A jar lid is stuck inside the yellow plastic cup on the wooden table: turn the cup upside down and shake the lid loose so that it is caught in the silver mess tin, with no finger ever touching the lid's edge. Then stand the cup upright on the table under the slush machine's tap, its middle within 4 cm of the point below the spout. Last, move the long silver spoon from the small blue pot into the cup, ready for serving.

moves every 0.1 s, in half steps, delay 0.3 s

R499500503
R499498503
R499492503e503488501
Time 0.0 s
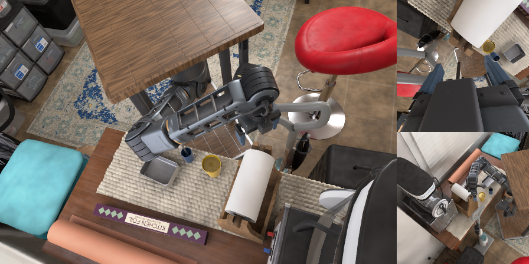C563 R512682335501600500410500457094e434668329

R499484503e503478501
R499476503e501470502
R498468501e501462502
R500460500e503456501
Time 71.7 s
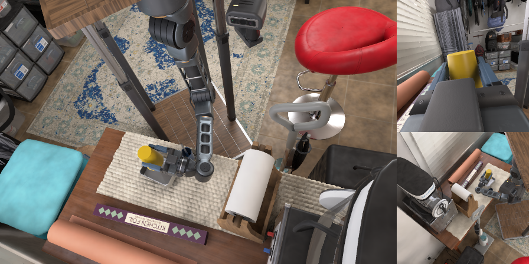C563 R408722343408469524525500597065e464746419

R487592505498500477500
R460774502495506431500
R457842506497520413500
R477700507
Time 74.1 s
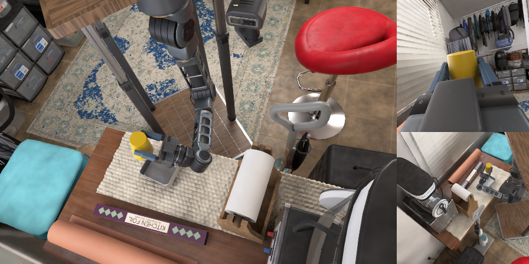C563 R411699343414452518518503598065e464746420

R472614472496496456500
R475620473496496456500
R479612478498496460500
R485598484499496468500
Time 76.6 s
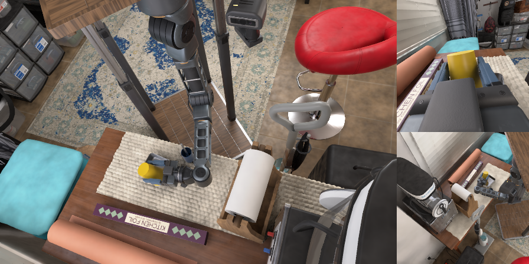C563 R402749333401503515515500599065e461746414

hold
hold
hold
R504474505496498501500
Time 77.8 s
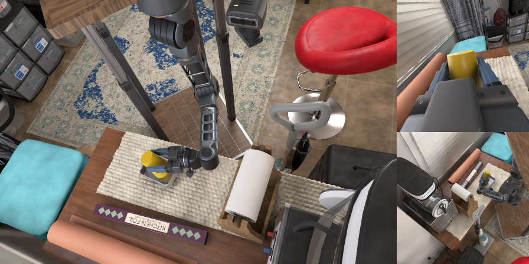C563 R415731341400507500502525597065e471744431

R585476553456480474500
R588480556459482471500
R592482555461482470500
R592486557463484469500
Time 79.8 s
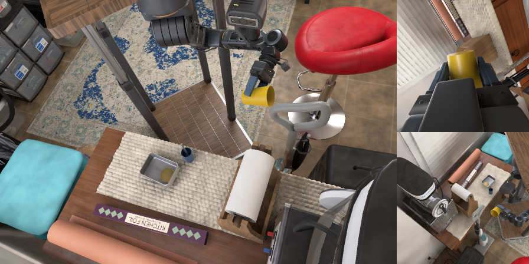C563 R519721391457536417548587513065e467723477

R610524475472488466500e550524446
R604524458474490465500e557512459
R599522445478490466500e561504464
R591520431480492465500e561504457
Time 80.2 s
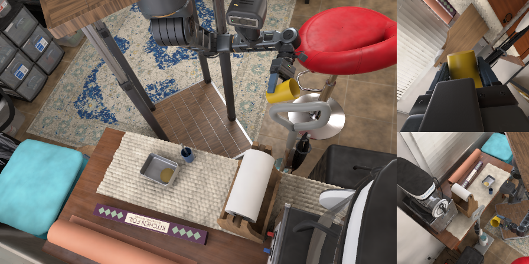C563 R543726391471527408567574501065e476729468

R584520423481492467500e561504453
R574518414483494468500e559500452
R567514408485496467500e560498451
R561512403488496468500e560494449
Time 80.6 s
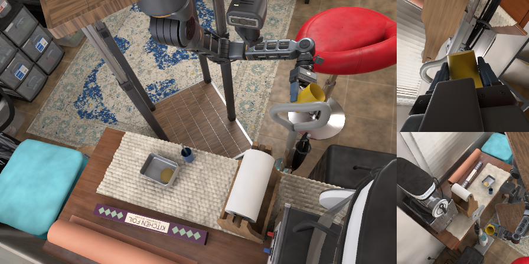C563 R564730379483517403584554495065e489729459

R556512399489496470500e559490447
R549510398491498471500e558486445
R543510395491498471500e559486443
R540508392492500473500e558482439
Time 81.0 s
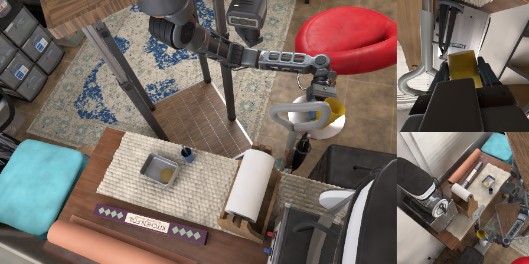C563 R579732360488511401594532492065e503727449

R536506394494500474500e557480435
R527506404496500478500e547480439
R520506424498500484500e534482450
R508504454499500492500
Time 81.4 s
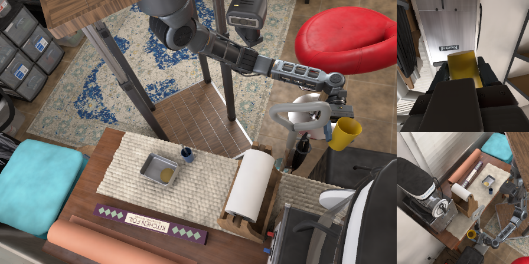C563 R589733339490507401599511491065e515723436

hold
hold
hold
hold
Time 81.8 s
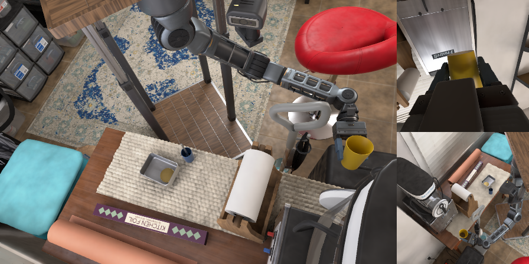C563 R593733326490507401600500490065e520721429

R497502499
R497506499
R498516501e501514502
R498530501e501530502
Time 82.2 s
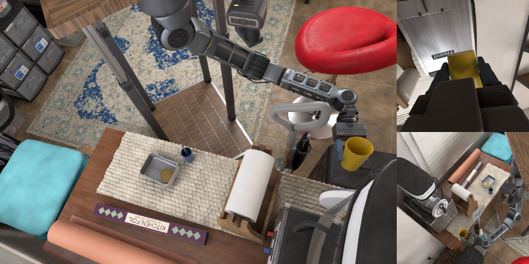C563 R592733326491507401600500491065e520721429

R498544501e501542502
R498550501e500544500
R496554501e500544500
R496546501e501542502
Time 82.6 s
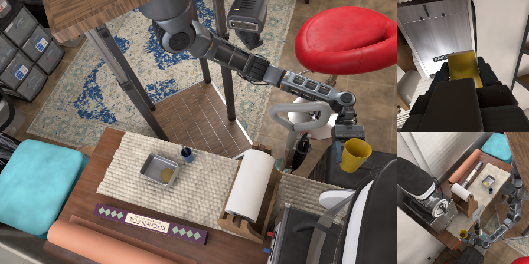C563 R593740326491507401600500491065e520726429

R498542501e501540502
R498540501e501540502
R498538501e501540504
R498542501e501542504
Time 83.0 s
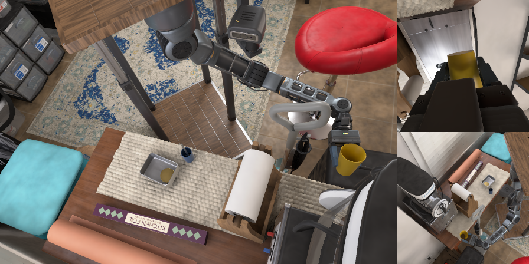C563 R592750326491507401600500491065e520736428

R498538501e501542504
R498526501e501538504
R498512501e501520504
hold
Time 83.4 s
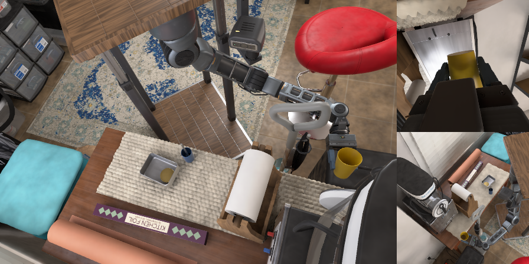C563 R592759326491507401600501491065e520745429

hold
R498502501
hold
R497502497
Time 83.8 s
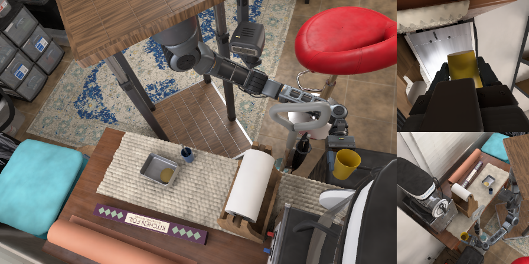C563 R592760326491507401600500491065e520748429

R484510476504508499500
R469518454510516498500
R460520434514524497500
R454520425516526496500
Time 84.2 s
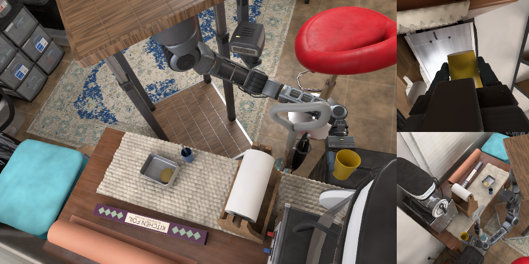C563 R591761324489508401599500489065e521747428

R451520418516528496500e539464440
R451520422515528494500e536464433
R455524427515526494500e530464428
R461530438513522495500
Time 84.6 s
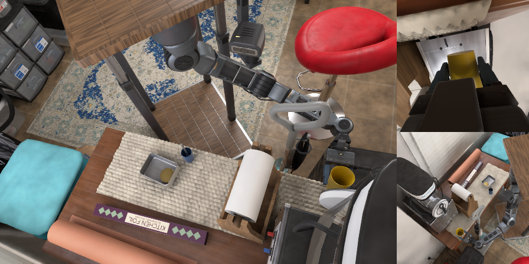C563 R582765308471519406596500470065e529740418

R473532459507514497500
R486532482504506499500
R496528495
R497524499
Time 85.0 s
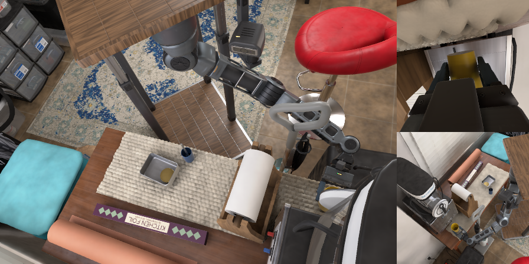C563 R575771296457528414590500456065e533734403

R498514501
hold
hold
R498500501500500500516
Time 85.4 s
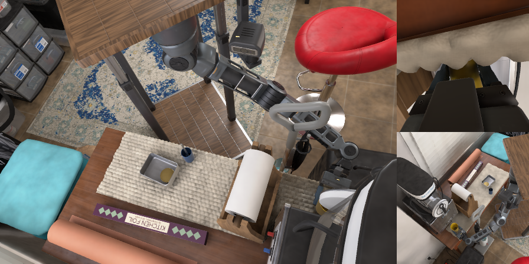C563 R574776295457528414589500455065e533734400

hold
hold
hold
hold
hold
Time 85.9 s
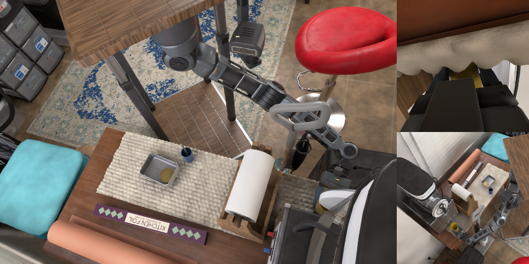C563 R574776295457528414589501455074e533734400

R505500513
R516498537
R529500564494494502500
R537506584485484506500
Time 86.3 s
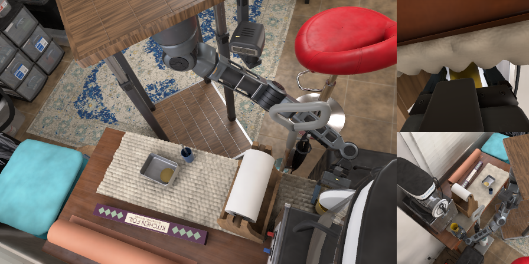C563 R575776296457528414589501455081e533734401

R537510595483476506500e466546573
R537506602484472504500e452552583
R535498602492474501500
R535486602506482498500
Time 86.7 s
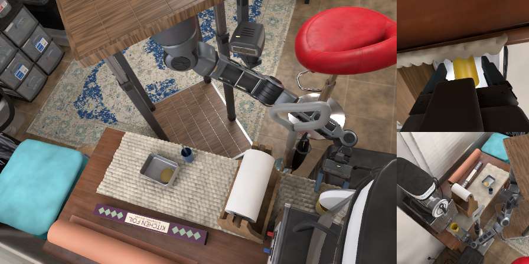C563 R582777312465520408593500465081e530739413

R532474599519490493500
R526470601527494492500e496484585
R515470601529498491500e495480581
R505470603528500489500e494476584
